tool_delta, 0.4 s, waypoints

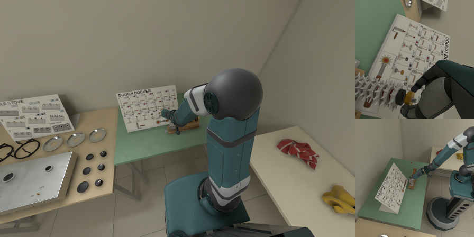R -44 589 531, 26 69 68, -94 0 35, 17, tips 15 24 124, 15 69 125, 6 43 74. Base. Head -10 50. Camera 778, 0 77 64, 100 0 0

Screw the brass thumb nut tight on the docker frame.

R499501501508520510497t500499500i500492500m500501500 B500500499
